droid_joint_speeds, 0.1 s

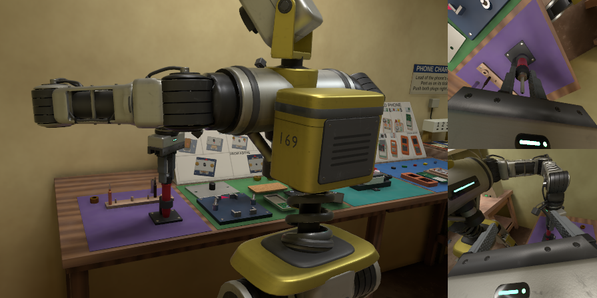R joints 37 35 -16 116 -55 87 -49, 320 -77 326, -35 91 -23, 92 38 8, 110. L joints 82 39 -89 117 -97 90 -69, 373 118 126, 0 0 -100, -56 83 0, 27. Torso joints 421. Base. Camera -528 505 452, 82 -52 -24, -52 -85 5

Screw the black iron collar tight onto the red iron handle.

[0.02, 0.00, 0.00, -0.01, 0.00, 0.00, 0.02, 0.00, 0.26, -0.03, -0.28, 0.00, 0.10, -0.19, -1.91, 1.00, -0.006, 0.000, 0.000, 0.00]
